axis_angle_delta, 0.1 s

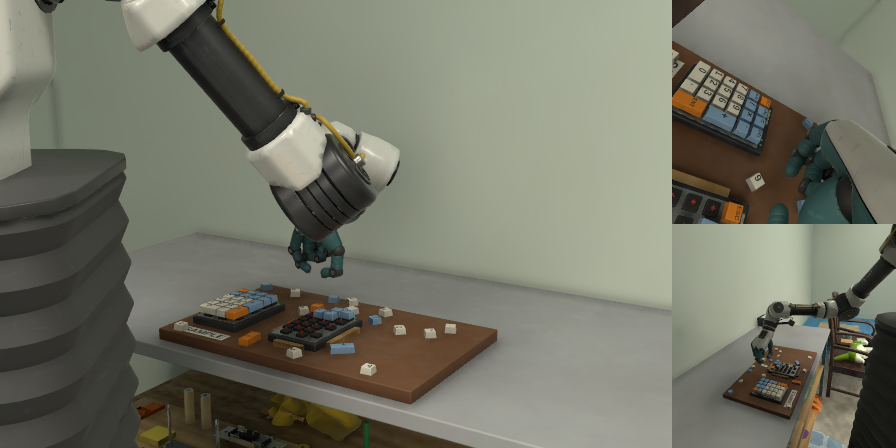R 435 -370 85, 0 0 -100, 71 70 0, 14, tips 17 26 107, 18 68 107, 6 43 74, -10 41 66, -21 39 59. Base. Camera -919 -395 485, 97 0 -22, -1 -100 -1

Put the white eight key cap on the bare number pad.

position: 0.0 -0.2 -0.1; gripper: 1.5; thumb: 0.0 0.0 0.0; index: 0.0 0.0 0.0; middle: 0.0 0.0 0.0; ring: 0.0 0.0 0.0; little: -0.1 0.0 -0.1
base: 3.2 3.2 -2.3
